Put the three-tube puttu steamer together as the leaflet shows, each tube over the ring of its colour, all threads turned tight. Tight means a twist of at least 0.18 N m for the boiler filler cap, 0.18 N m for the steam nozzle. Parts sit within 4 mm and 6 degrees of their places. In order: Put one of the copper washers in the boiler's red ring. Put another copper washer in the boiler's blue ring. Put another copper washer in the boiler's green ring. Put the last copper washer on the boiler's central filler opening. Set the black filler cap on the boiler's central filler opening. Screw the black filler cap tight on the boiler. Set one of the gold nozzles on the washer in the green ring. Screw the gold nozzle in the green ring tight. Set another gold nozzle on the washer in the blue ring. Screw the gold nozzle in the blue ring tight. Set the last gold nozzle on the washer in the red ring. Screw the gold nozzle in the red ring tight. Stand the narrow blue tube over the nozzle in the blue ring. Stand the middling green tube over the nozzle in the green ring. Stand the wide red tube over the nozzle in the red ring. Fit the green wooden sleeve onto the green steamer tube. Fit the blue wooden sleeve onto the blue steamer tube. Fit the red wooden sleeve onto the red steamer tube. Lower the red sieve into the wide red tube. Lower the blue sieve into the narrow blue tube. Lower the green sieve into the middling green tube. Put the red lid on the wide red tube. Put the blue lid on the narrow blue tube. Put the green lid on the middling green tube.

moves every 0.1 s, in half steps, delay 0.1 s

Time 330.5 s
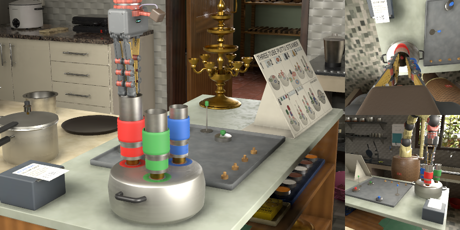C516 R471569576500600500550500586021e572471588

hold
R503480503500500500505
R504464511
R509464539
R515480570
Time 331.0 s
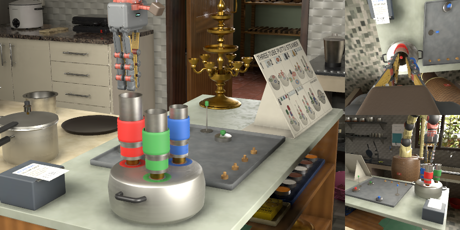C516 R471565578500600500550500586022e573470588

R517502590
R517524597
R517540597
R516544594
R517548590
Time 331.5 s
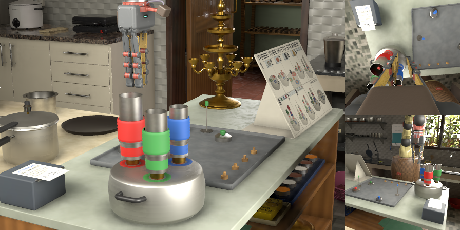C516 R474570602500600500551500586026e575468598

R518550589
R518558584
R515564581
R513572571
R512578562
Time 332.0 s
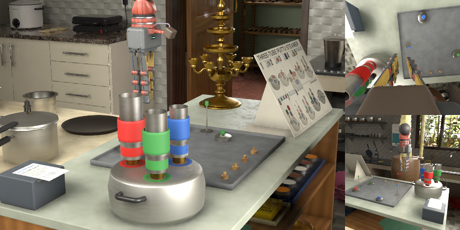C516 R477586625500600500551500586026e572473609

R511576544
R508566526
R506550511
R504532502
R503514499
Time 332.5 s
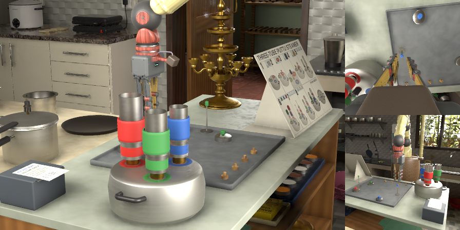C516 R479605633500600500551500586026e567481615

R503506499
R504500502
hold
hold
hold
hold
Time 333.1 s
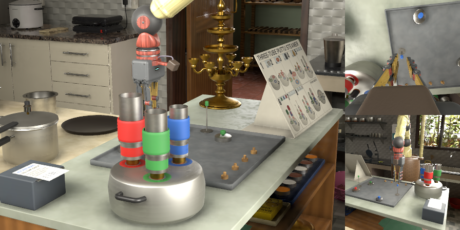C516 R479607633500600500551500586026e567483615

hold
R503514499
R503530499
R503538499
R502530501
R504516502
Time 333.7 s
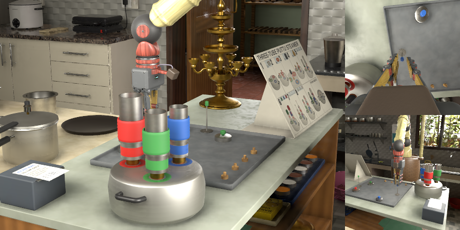C516 R478613633500600500551500586026e565486615

hold
hold
R503496499500500500481
hold
hold
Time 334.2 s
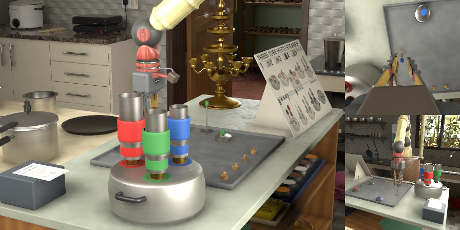C516 R478615633500600500551500586026e564487615

R504496502
hold
hold
hold
hold
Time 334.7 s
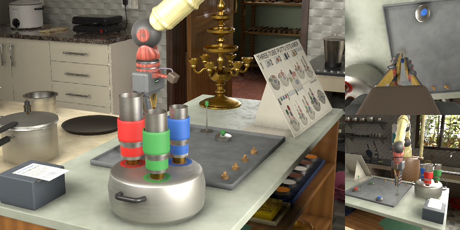C516 R478615633500600500551500586009e564487615

hold
hold
R503478499
R503458497
R507432490
R511416479
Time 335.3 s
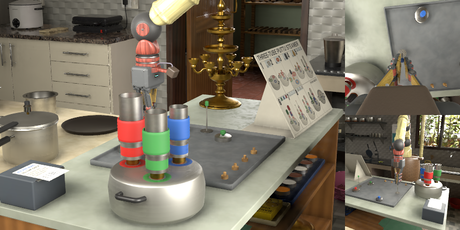C516 R478610632500600500551500586009e565485615

R516404463
R519404452
R520406445
R522410440
R524414436
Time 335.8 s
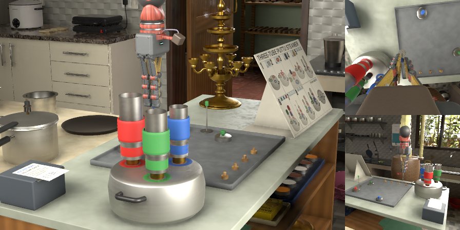C516 R483586621499600501551500586009e575471608

R526416431
R527418429
R528422427
R528424425
R529426423
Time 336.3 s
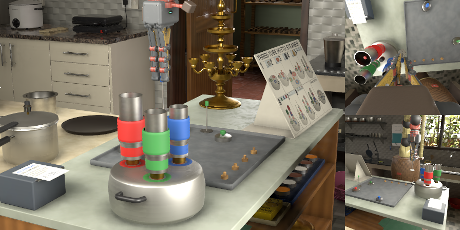C516 R489565602500600501551500586009e587459600

R528428421
R531436420
R528456425
R524480434
R516506459
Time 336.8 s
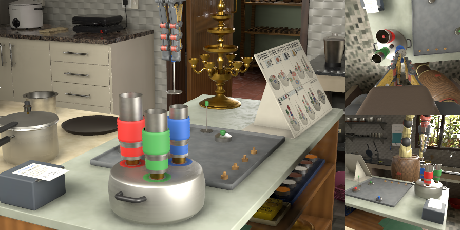C516 R497550581500600501551500586009e596452592

R507520484
R504518500
R504508502
hold
hold
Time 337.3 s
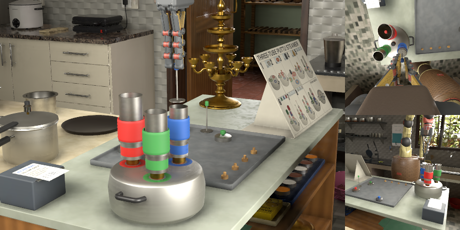C516 R498554577500600500551500586009e596452590

hold
hold
hold
hold
R504498502
R505500502
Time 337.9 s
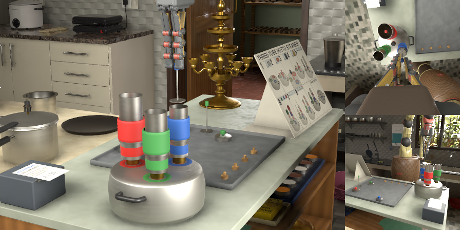C516 R498554577500600500550500586009e596452590

R507504503
R505506502
R504508500
R504508500
R504506502
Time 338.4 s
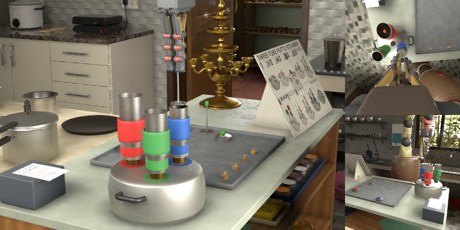C516 R498556577500600500551500586009e596453590

R504506502
R504506502
hold
hold
hold
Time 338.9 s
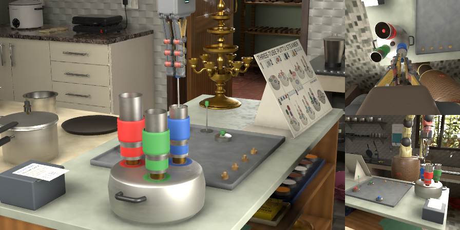C516 R498559577500600500550500586009e596453590

R504508500
R504524500
R502540501
R502548501
R504552502
R506548501
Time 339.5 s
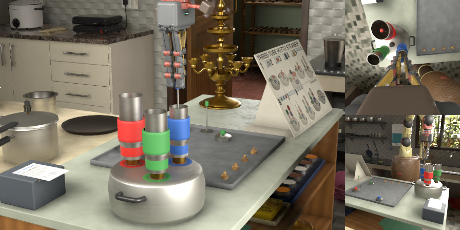C516 R498567577500600500551500586009e593456590

R506536501
R504524500
R504510502
hold
hold
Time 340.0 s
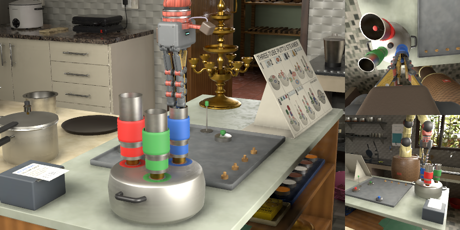C516 R498577577500600500551500586009e590458589

hold
R503496499499500502512
hold
R504496502
hold
hold
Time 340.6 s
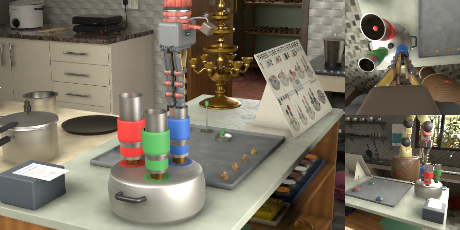C516 R498577577500600500550500586010e590458589

hold
hold
hold
hold
hold
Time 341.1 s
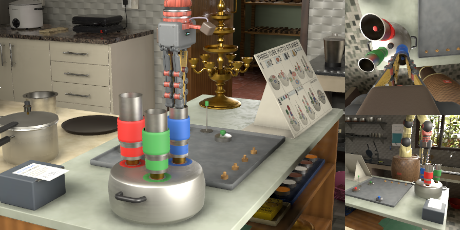C516 R498577577500600500551500586021e590458589

hold
hold
hold
hold
hold
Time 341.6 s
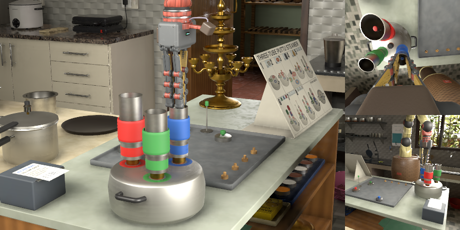C516 R498577577500600500551500586021e590458589

R506484511500500500505
R508474527
R512474558
R520486585
R523498602
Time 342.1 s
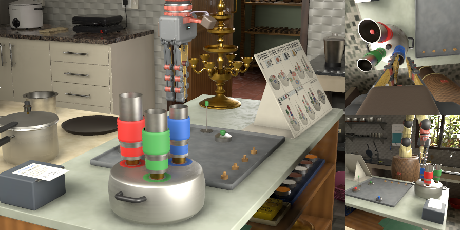C516 R499573583500600500550500586026e593456592

R523504608
R522508610
R522510610
R523512608
R524512609
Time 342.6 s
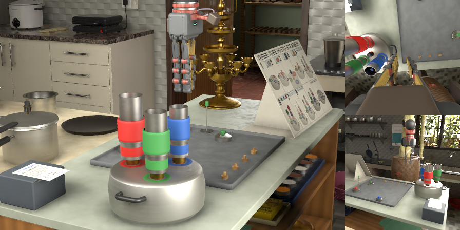C516 R504575612500600499550501586026e595455603

R524514609
R524516609
R522516610
R522516610
R523516608
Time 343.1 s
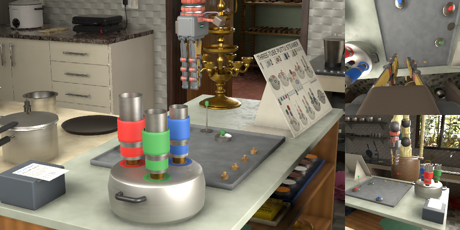C516 R509580641500600499551501586026e595457615

R523518608
R523518608
R523518608
R523520608
R523522608
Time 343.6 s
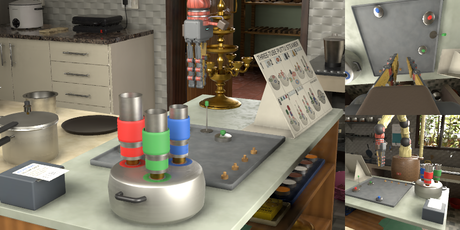C516 R514586671500600499551501586026e593462629

R521522607
R521524607
R522526605
R522528604
R521532592
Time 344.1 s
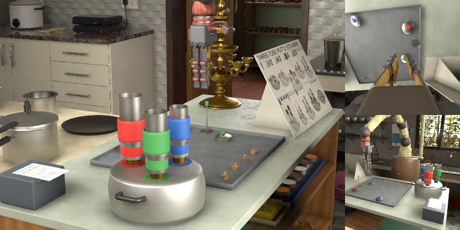C516 R519593700500600500550500586026e591471645

R517534575
R510532546502500501500
R504526521
R501516503
R501506498
